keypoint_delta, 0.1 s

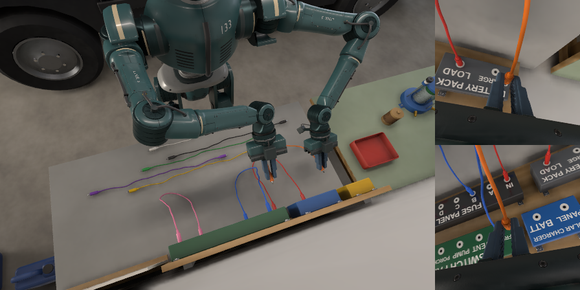R 208 721 208, 26 70 -66, 96 -13 25, 12. L 444 843 282, 26 71 -65, 93 0 38, 11. Base. Camera 1760, 5 92 39, 100 -5 0

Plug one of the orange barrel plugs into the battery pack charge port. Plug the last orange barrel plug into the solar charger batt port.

R523503486521497506499500503 L521514490478500490498500501 B500500500
